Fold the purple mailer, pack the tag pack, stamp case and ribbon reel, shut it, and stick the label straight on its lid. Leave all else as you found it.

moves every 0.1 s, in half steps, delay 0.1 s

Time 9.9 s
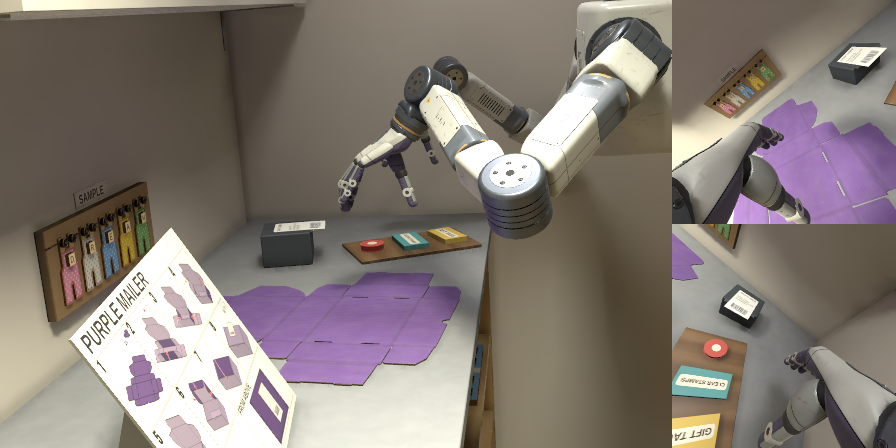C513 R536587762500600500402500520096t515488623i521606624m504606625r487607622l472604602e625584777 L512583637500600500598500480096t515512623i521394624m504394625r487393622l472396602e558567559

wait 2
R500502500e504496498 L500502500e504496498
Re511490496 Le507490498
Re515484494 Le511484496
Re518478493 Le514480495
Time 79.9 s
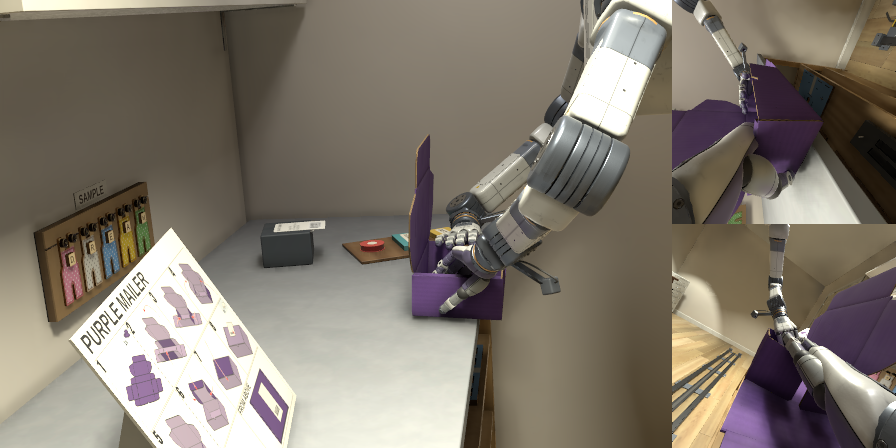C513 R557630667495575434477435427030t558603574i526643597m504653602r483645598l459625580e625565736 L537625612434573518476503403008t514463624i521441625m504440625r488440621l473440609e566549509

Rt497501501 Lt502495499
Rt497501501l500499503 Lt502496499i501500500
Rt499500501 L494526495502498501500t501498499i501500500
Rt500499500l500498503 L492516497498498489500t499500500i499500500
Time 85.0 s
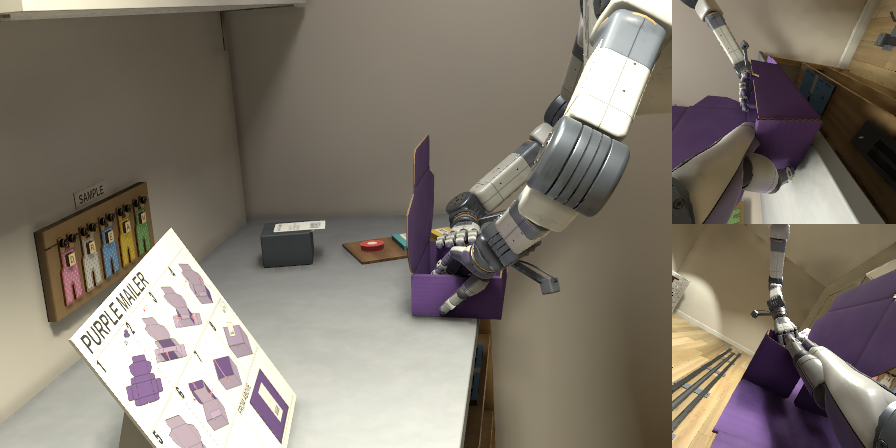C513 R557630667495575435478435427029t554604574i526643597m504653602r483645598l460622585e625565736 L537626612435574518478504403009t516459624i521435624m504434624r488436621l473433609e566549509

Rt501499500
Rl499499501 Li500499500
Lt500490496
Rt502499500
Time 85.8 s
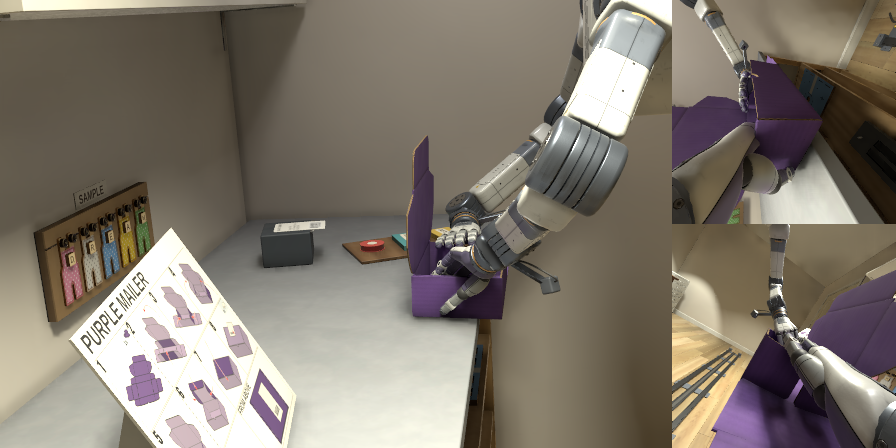C513 R557630667495575435478435427030t557603574i526643597m504653602r483645598l460624584e625565736 L537626612435574518477503403010t516459624i521434624m504434625r488436621l473433609e566549509

Rt497501501
hold
Rt499500500
Rl499499501
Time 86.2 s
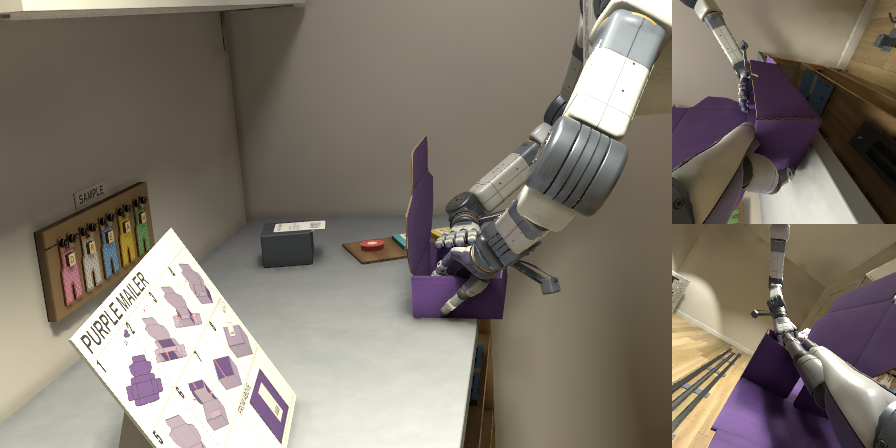C513 R557630667495575435478435427030t557603575i526643597m504653602r483645598l460623585e625565736 L537626612435574517477503403010t517459624i521434624m504434625r488436621l473433609e566549509

Rt498501500
hold
hold
Rt499500500
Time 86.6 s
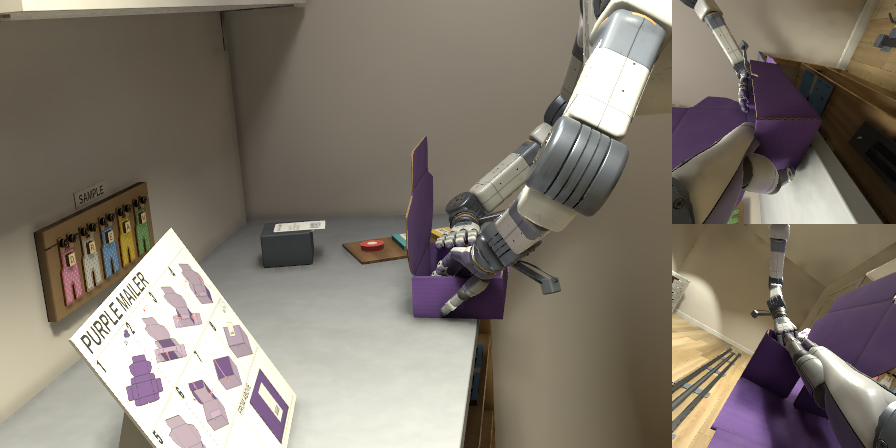C513 R557630667495575435478435427029t556604574i526643597m504653602r483645598l460623585e625565736 L537626612436574517478503403010t517459624i521434624m504434625r488436621l473433609e566549509

Rt501500500 L496514499t500490497
Rt501500500 L496502499t499497498
L496494499t499508500i500499501m500499501r500497500l500498500
Rl500499501 L497494500t498514500l500497500
Rt501499501 Lt498514501i500499501
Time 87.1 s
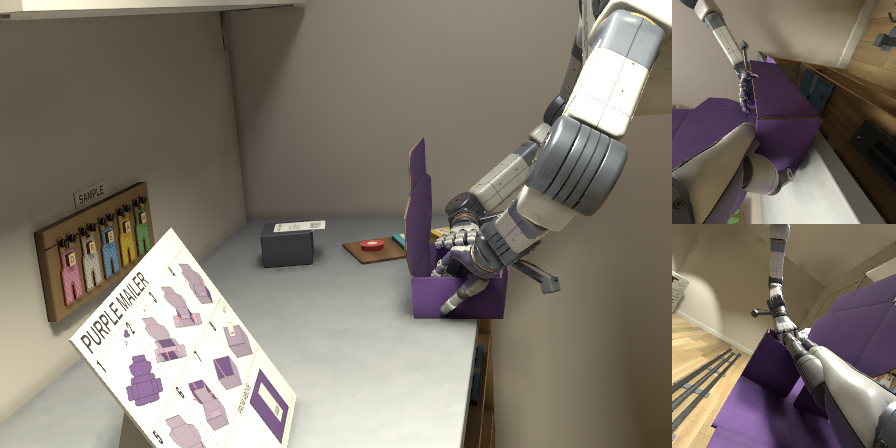C513 R557630667495575435477435427029t556604574i526643597m504653602r483645598l460623585e625565736 L537625612435574518477503403012t516461624i521434624m504433625r488435621l473432609e566549508

Rt500499501l500499501 Lt499508501r500499500
R501498498 L498492499t500505500i500497500m500497500r500497500l499497500
R501478498 L501470498
R504464501497504498500t500500501 L506442499t500505500i500495500m500495500r500495500l500496500
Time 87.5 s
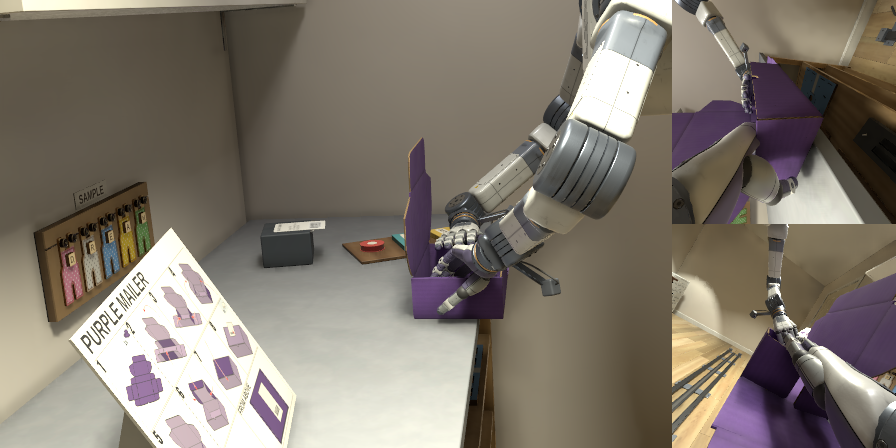C513 R557630667496575434477435427029t555604575i526643597m504653602r483645598l460622586e625565736 L537624612433571519476504403027t515474625i521432625m504432626r487432621l473429609e568549508

R513474502493518500500t500501500l500500499 L510420500i500497500l500497500
R525494504488532499500l500501499 L512416507500498497500t500505500i500495500m500495500r500495500l500495500
R531504506487538498500 L514434525496496482500
R530504510490540497500 L514460541493494470500t500505500i500495500m500495500r500495500l500495500
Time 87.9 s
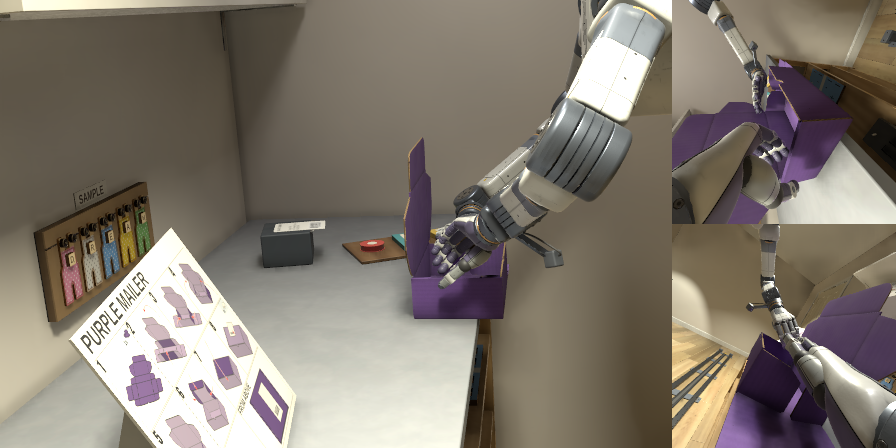C513 R559625667489573432469433433029t556604575i526643597m504653602r483645598l460622585e632563739 L538610612432571519476504403038t515479624i521427625m504427626r487426622l472425609e566542504

R529500514492540497500t501500500 L515484554492494464500
R528496519496542492500 L517498558490494463500t500506500i500495500m500495500r500495500l500495500e428496563
R530490523501540488500 L518504556492494461500
R531486526506536485500 L516512549492494461500t501506500i500495500m500495500r500495500l500496500
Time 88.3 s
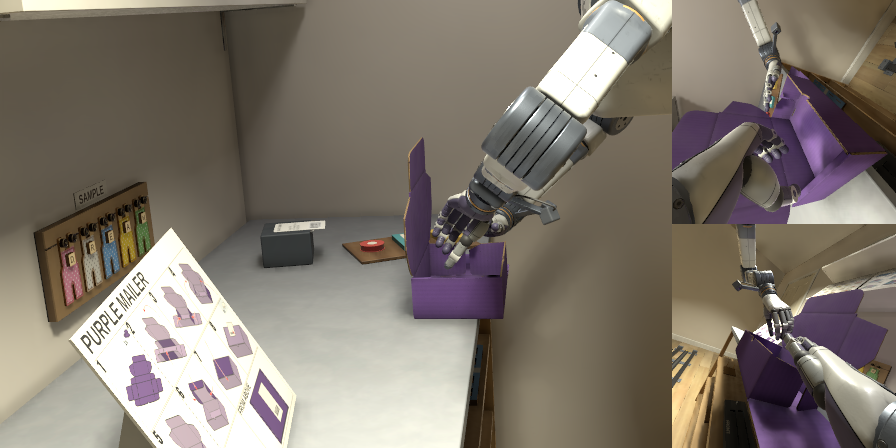C513 R564625670473570434450431448030t557603574i526643597m504653602r483645598l460623585e648561737 L542606621449585513481504402048t514485624i521421625m504421626r487421622l473419609e553540513

R528482536514530481500t498501500 L513524540493494462500r500496500l500496500
R526478545521524476500 L509538532493494462500t500504500i500496500m500496500r500496500l500496500
R519474554526514475500 L504548521492494464500
R514476558529504474500t501500500 L503556512490494463500
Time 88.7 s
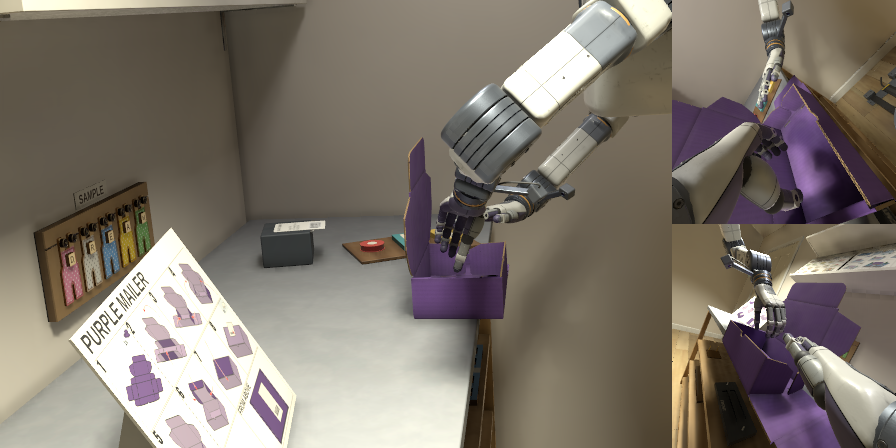C513 R570622677469579447431443456029t556604575i526643597m504653602r483645598l460623585e659550742 L546610629473596507486503401059t515491624i521416625m504416626r487415622l472413609e543539525

R508476559532502474500 L503560510492494461500
R506480549529502474500 L501554508494494465500
R503488532522502481500t499500500 L499536504497496480500
R501494518514502488500t498501500 L500520500
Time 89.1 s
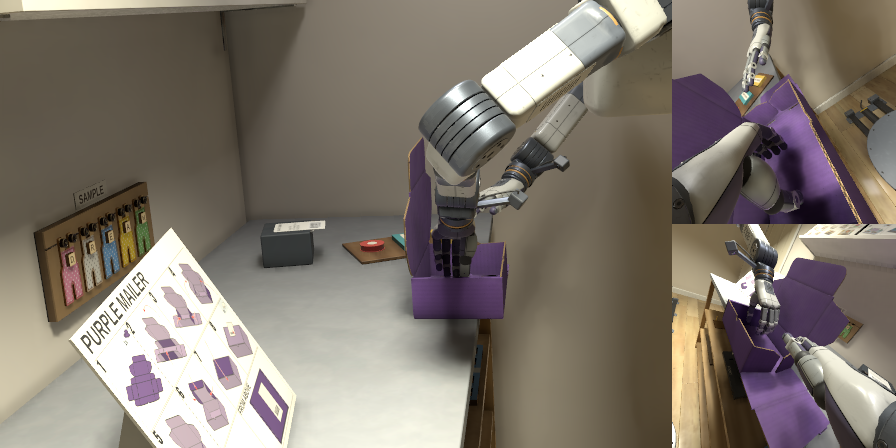C513 R572617689483592465421466448030t557603574i526643597m504653602r483645598l460623585e651531755 L547622631497600500490500400062t515492624i521415625m504415626r487414622l472412609e537538533

R501496508509502492500t499500500 L501512498
R501496508509504492500 L503512500
R498498509507504490500 L500512500
R497500510507504490500 L500512500
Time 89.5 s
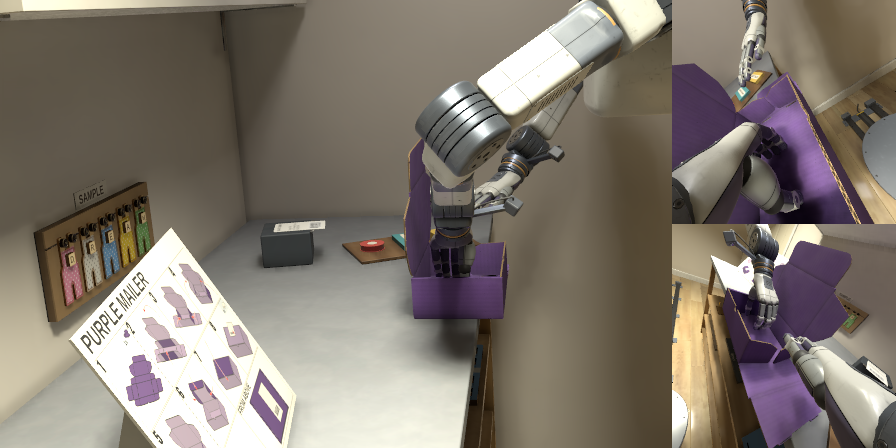C513 R573616692490596473418477448029t556604574i526643597m504653602r483645598l460623585e644523759 L547625631500600500491500400062t515492624i521415625m504415626r487414622l472412609e537539535

R495500506507504490500 L500512500
R495504504510504490500t499501500 L501510498
R493506500510504490500 L500508500
R491510498508504489500 L498508499
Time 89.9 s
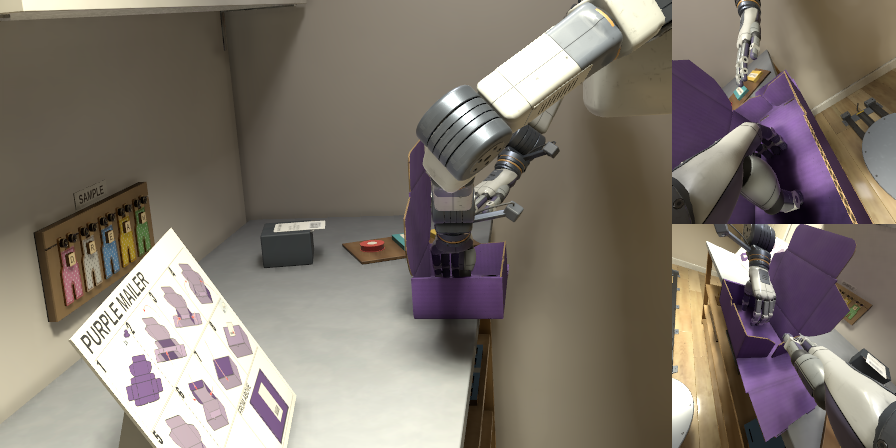C513 R572617693495598479415485449030t556603574i526643597m504653602r483645598l460623585e637519761 L547627631500600500491500400062t515492624i521415625m504415626r487414622l472412609e537540535

R491510498507506488500 L500510500
R487510498511506486500t501500500 L500514497
R478516493516504479500 L500518497
R475518486521500476500 L500522497
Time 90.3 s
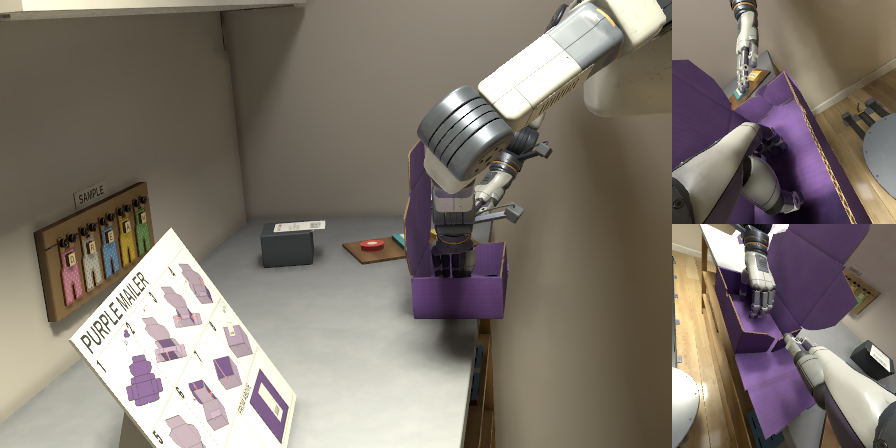C513 R571618693502599484413493452029t555604574i526643597m504653602r483645598l460623585e630519762 L547628632500600501491501400062t515493624i521415625m504416625r487414622l472412609e537540536

R491514468514498481500t499500500 L498524496m500497500
R513506450507500490500 Lt500498500
R517500438501504498500t499500500 Lt500497500i500498500m499496501
R508500433500510500500t498501500e474542485
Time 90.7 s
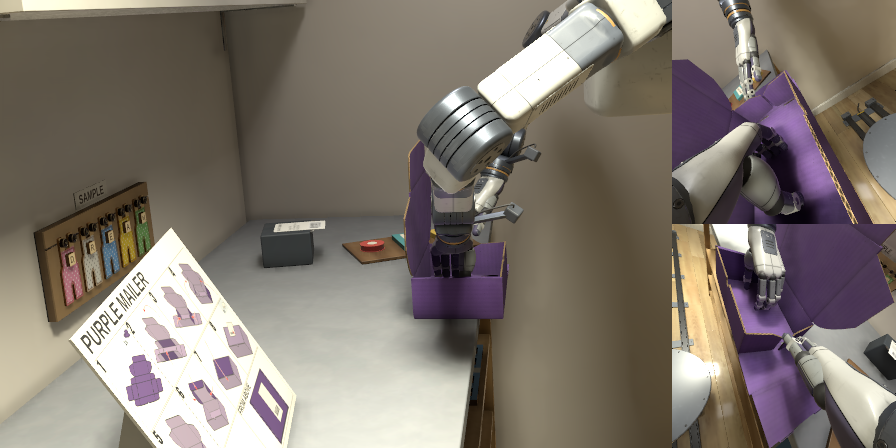C513 R570621688515599494413511452030t557603574i526643597m504653602r483645598l460623585e619523760 L547628632500600501491501400063t515494624i521416625m504416625r487414622l472412609e537540536

R494500431499516502500i501500500e466548479 Lt500496500e500506503
R484500431500522500500 Lt500496501i500498501m500497501
R478500433500526500500t501499500 Lm500496501
R470500437500526500500t501500500 Lt500495501i500497500
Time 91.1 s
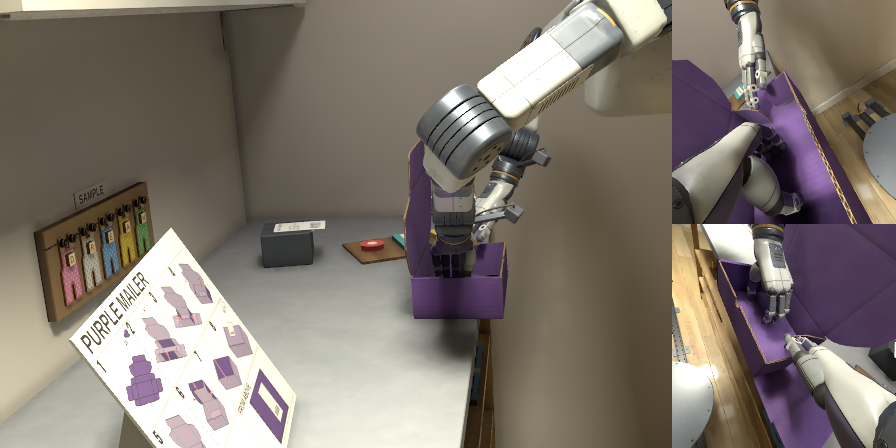C513 R570621675514599493408510461029t555604574i527643597m504653602r483645598l460623585e613532756 L547628632500600501491501400063t515494624i521415625m504415625r487414622l472412609e537540536

R460500443500526500500 Li500497500
R456500452500526500500m501501499 Lm500497501
R469500472
R491502496m501502498 Lt500495500
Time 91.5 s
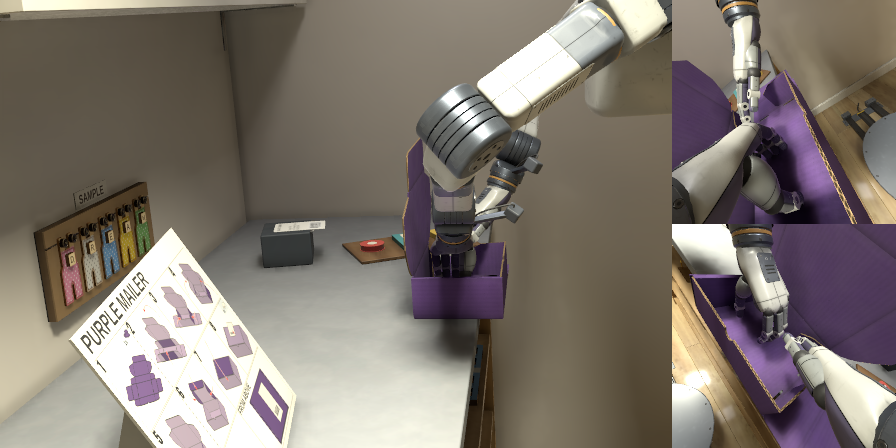C513 R564621663513599490403510479029t556604574i527643597m504652603r483645598l460623585e605544749 L547628632500600500491500400063t515493624i521415625m504414625r487414622l472412609e537540536

R513502520500490500500m501503496 Li500497500
R528502539500480500500m500504496
R532500551500474500500m499503497e538446539
R528500556500474500500e537442538
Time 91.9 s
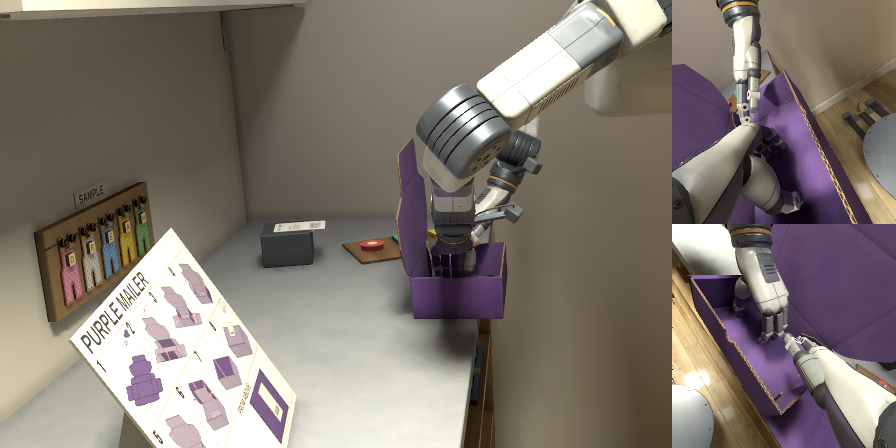C513 R566621665513599491404510476030t556604574i527643597m505654601r483645598l460623585e607542750 L547628632500600501491501400063t515493624i521415625m504414625r487414622l472412609e537540536

R518500559500476500500m499500500e535442534 Lt500495500
R514502561498478499500m500499501 Lm500498501
R508502563498480499500 Lt499494501m500498502
R507504560499484502500m500499501 Lm500499502
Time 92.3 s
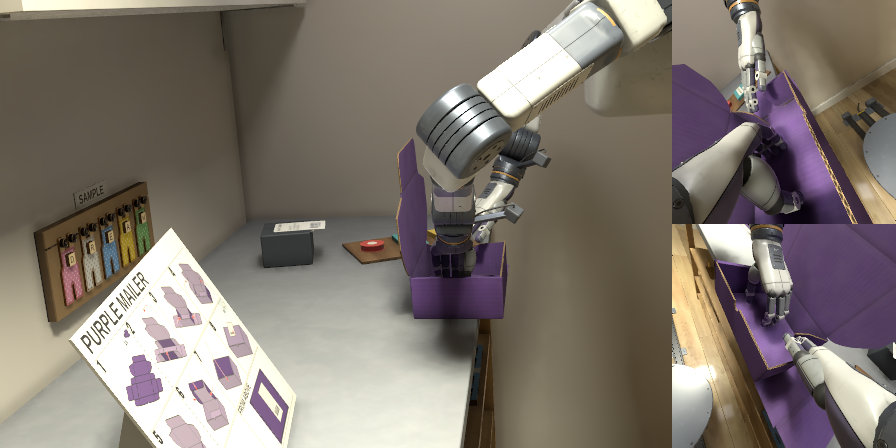C513 R571621676514599494409510460030t556604574i527643597m504655601r483645598l460623585e614531757 L547628632500600501491501400063t515493624i521415625m504414625r487414622l472412609e537540536

R516508552500498513500
R530512543499512524500 Lt500496500m500499501
R540516533498520529500 Lt500493500i500503500m500501500
R540520527499520532500 Lt500488499i500506500m500502500
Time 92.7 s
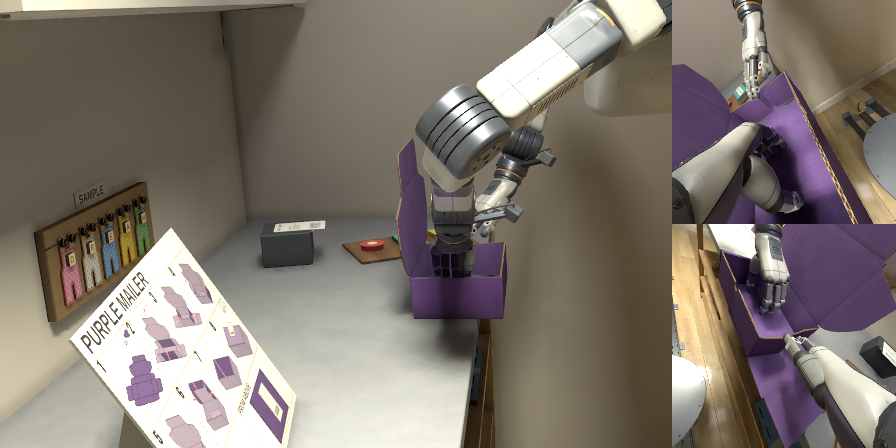C513 R573622686508599494411505456030t556604574i527643597m504654602r483645598l460623585e625526760 L547628632500600500491500400065t515493625i521412625m504415625r487414622l472412609e537540536

R540522520499520532500 Lt500487499i500507500m500503500
R542522514498520533500
R542522507498520533500
R543524500498520533500 Lt500488500i500505500m500502500
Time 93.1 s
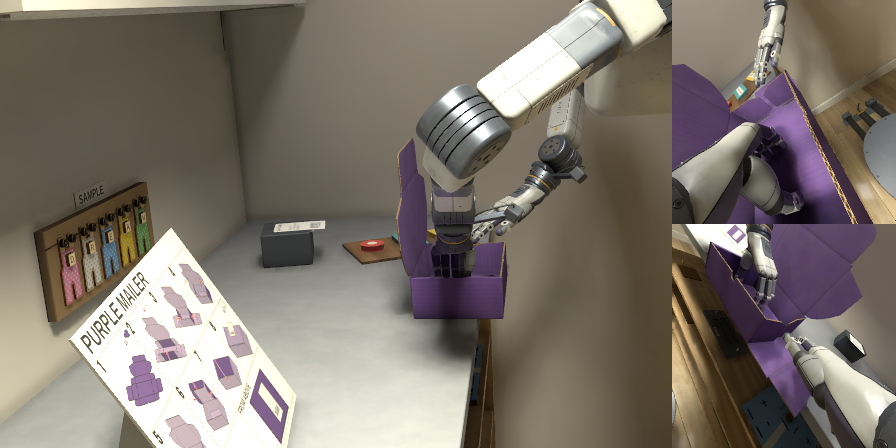C513 R582626691484598493406482470029t556604574i527643597m504654602r483645598l460623585e637528759 L547628632500600501491501400065t515494624i521413625m504415625r487414622l472412609e537540536

R545526496498520533500 Lt500491500i500504500
R545526494499520532500 Lt500493500i500503500m500501500
R542530494499520532500e511566468 Lt500494500
R536536495499520532500 Lt500495500i500502500
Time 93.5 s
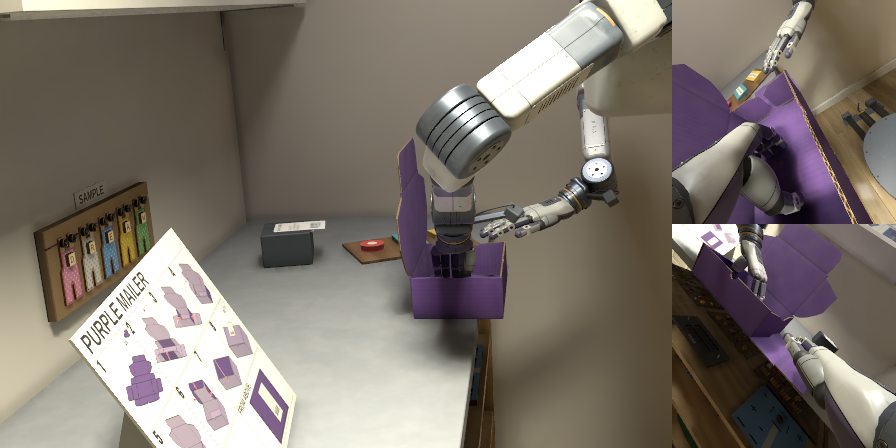C513 R590630691461592495410461484029t556604574i527643597m504654602r483645598l460623585e642537755 L547628632500600501491501400065t515494624i521414625m504415625r487414622l472412609e537540537

R527548498499520532500
R521558498499520532500 Lt500496501m500500501
R511564498499520532500
R502570497499520532500 Li500501501
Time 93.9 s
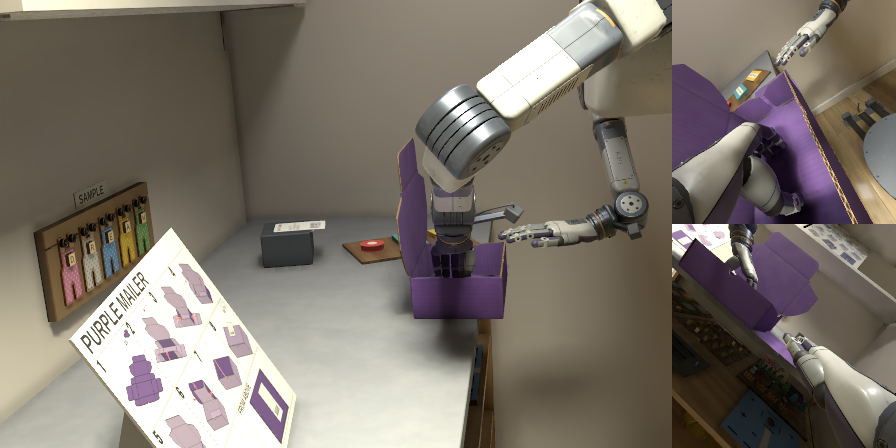C513 R596639691441581501419441496029t556604574i527643597m504654602r483645598l460623585e644552746 L547628632500600501491501400065t515494624i521414625m504415625r487414622l472412609e537540537

R495574494499522532500 Lt500496500
R494572491500520527500 Lt500493500i500503500
R496546492501512516500 Lt500489500i500504500m500501500
Li500505500m500502500
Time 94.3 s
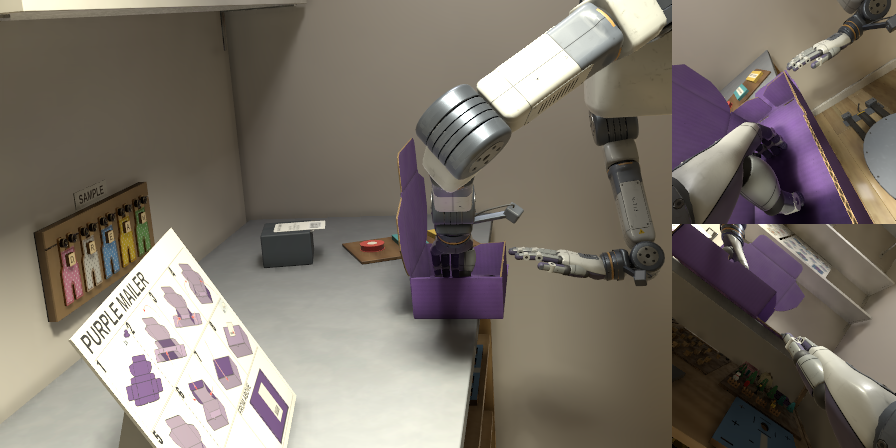C513 R596652690425566509435425508029t556604574i527643597m504654602r483645598l460623585e646570728 L547628632500600501491501400064t515494624i521414626m504415625r487414622l472412609e537540536

R498502503501502498500 Lt500490500i500504500m500502500
Lt500491500
Lt500492500i500503500m500501500
Rt504497502i499498503m500499501
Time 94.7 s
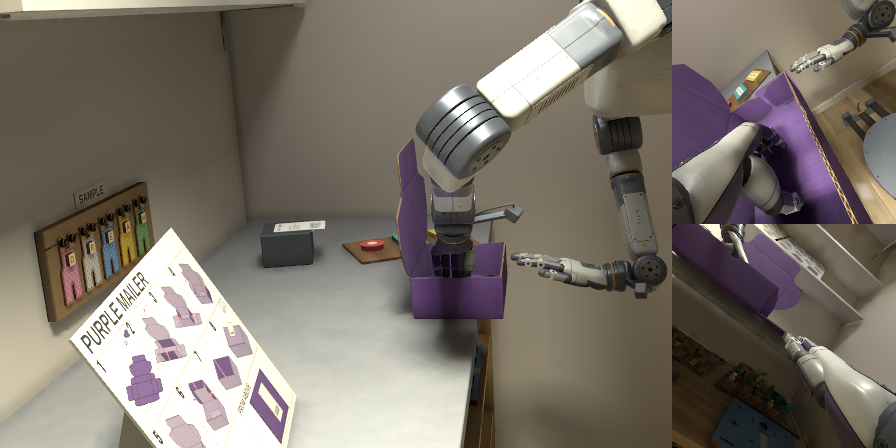C513 R596654689424564511436423509029t556604574i527643597m504654602r483645598l460623585e646572724 L547628632500600501491501400064t515494624i521414625m504415625r487414622l472412609e537540536

R497502500500500500500t519478513i498490511m500493507r500497503
Rt520450531i496477520m500477516r502490509l503496504
Rt495424543i495469522m500466519r503477517l506493509
Rt452412536i497478513m500466513r504474517l509487513
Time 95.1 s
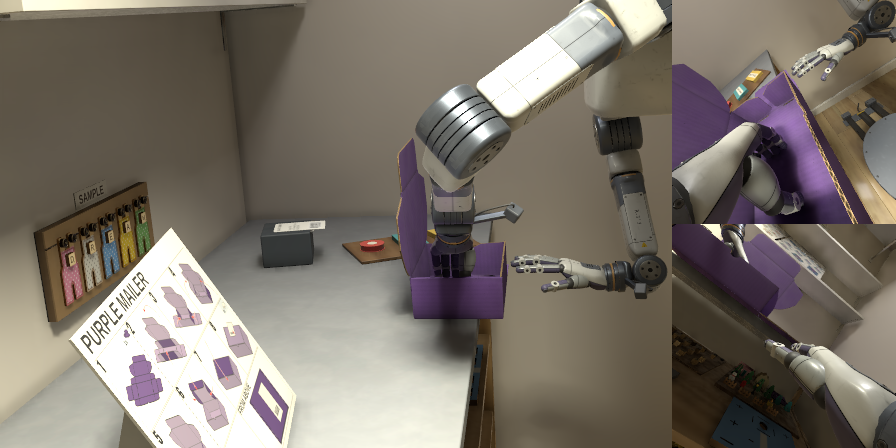C513 R596654689424564511437423509047t577570597i524627613m504637615r484637605l462620588e646573724 L547628632500600500491500400064t515494624i521414625m504415625r487414622l472412609e537540537

Rt446438519i498485507m500477506r503481511l509487512
Rt460465502r502485506
Rt483484497r501490503l502496503
Rt492494498i500499500m499496500r500492502l501497502
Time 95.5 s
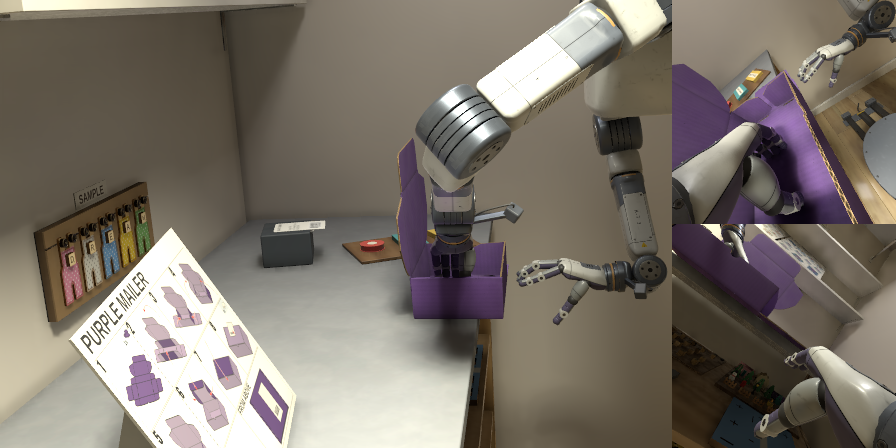C513 R596654689424564511437423509096t521493625i521604625m505607625r487610620l471606601e646573724 L547628632500600500491500400064t515494624i521414625m504415625r487414622l472412609e537540537

R484500505l501497502 Lt500494500i500502500
R459500512m500498501 Lt500495500
R437500518500498500500t499500500r500499500 Lm500500501
R431500518 Lt500496501i500501501
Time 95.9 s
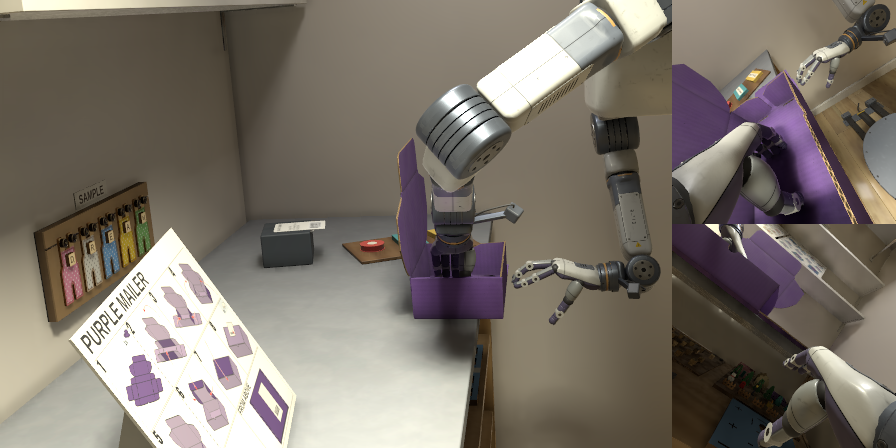C513 R591654691424564511437423509096t516490623i521599626m504604625r487605622l472603603e645572725 L547628632500600501491500400064t515494624i521414625m504415625r487414622l472412609e537540537

R449482522
R478454523t500502501r500499500l500501500e491466546 Li500501500
R498430526501498498500t500506502i500504499r500497500l500498501 Lt500495500
R502416521504496495500t500513503i501500500m500498500r500495500l500496502 Lt500490500i500504500m500501500
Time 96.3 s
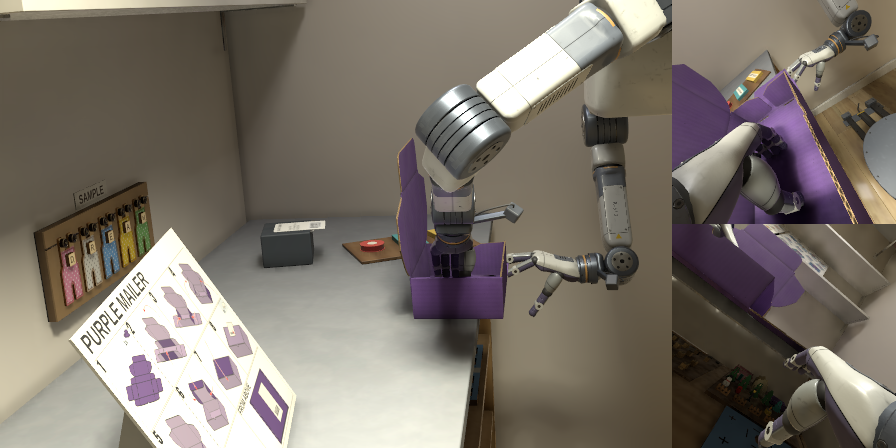C513 R583648695424564510436423508096t515491624i521599626m504604626r487604621l472604603e641569730 L547628632500600501491500400064t515494624i521414625m504415625r487414622l472412609e537540537

R499418512508492493500t500521503i500494501m500495500 Lt500488500i500505500m500502500
R497426500510488493500t501531501i500486503m500492501 Lt500489500i500504500
R498438493513486492500t501533497i499484502m500491500r500499500l500502499 Lt500491500m500501500
R497442490514486491500t501523496i499487501m500493500r500498500l500501500 Lt500492500i500503500
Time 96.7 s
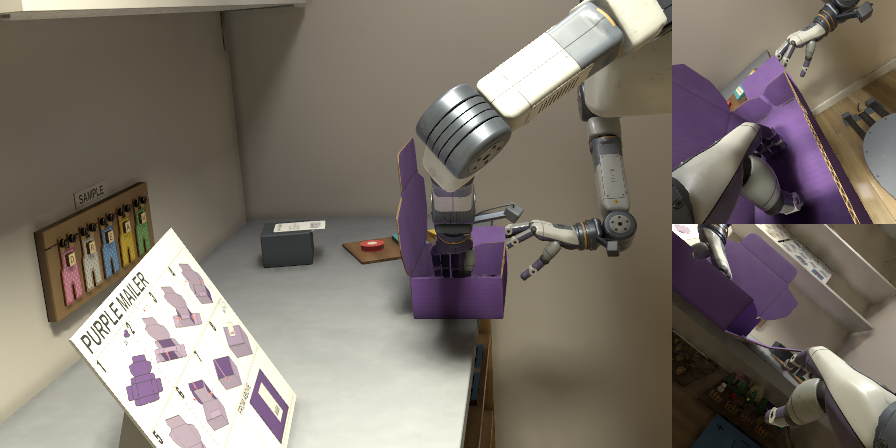C513 R584633696426567510433426500059t516519627i521590628m504596626r487599621l473597606e642557743 L547628632500600500491500400064t515494624i521414625m504415625r487414622l472412609e537540537

R491444486514486491500t499482498i500502498m499491499r500488500l499494502 Lt500493500
R483448480514484491500t499466500i501513497m499503499r500497500l500499500 Li500502500
R475450476515482494500t499470500m499507499 Lt500494500
R472452477516480492500t500488499i500503498m500505499r500501500l501499501 Lt500495500m500500501
